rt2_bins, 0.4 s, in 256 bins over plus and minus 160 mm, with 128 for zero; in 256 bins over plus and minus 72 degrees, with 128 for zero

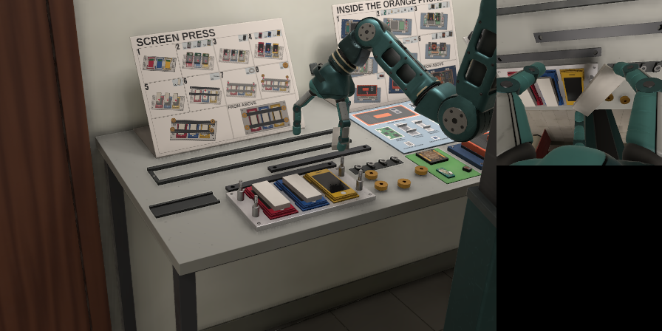R 354 234 972, -1 5 -100, -31 -95 -5, 117, tips 0 -66 153, 58 34 153, -58 33 153. Base. Camera -949 647 1596, 87 -16 -46, -17 -98 1

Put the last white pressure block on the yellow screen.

0 77 150 100 136 123 175 79 128 128 128 128 128 128 128 128 128 128 128 128
